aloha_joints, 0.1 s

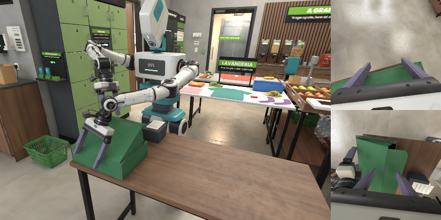R joints 112 16 -111 85 113 -61 -33, 522 11 197, 14 26 -96, -98 -7 -16, 77. L joints 78 4 -81 37 72 -57 -145, 730 54 74, 43 -19 -88, -3 -98 20, 115. Torso joints 407. Base. Camera 1123 663 558, -81 -46 -36, -50 87 2
[1.364, 0.075, -1.410, 0.641, 1.252, -1.002, -2.539, 0.89, 1.959, 0.277, -1.946, 1.481, 1.970, -1.063, -0.571, 0.60, 0.407, 0.000, 0.000, 0.000]

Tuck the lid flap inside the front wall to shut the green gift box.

[1.359, 0.105, -1.418, 0.705, 1.237, -1.010, -2.498, 0.89, 1.962, 0.277, -1.945, 1.498, 1.970, -1.069, -0.555, 0.62, 0.407, 0.000, 0.000, 0.001]
